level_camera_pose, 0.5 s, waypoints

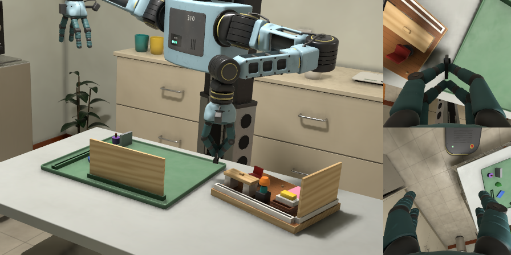R -374 283 1751, 0 100 0, 63 0 -78, 112, tips 19 -66 131, 19 66 131, -19 66 131, -19 -66 131. L 99 481 1318, 0 100 0, -99 0 14, 0, tips 19 7 131, 19 -9 132, -19 -6 130, -19 5 130. Base. Camera 577, 2 31 95, 100 -6 0
R407571688500600500563500422112t500500500i500500500m500500500r500500500 L525620580500600500401500514000t500500500i500500500m500500500r500500500 B500500500

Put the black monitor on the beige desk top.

R407571687 L536617561500600501428500431000t500485493i500523487m500517490r500482490
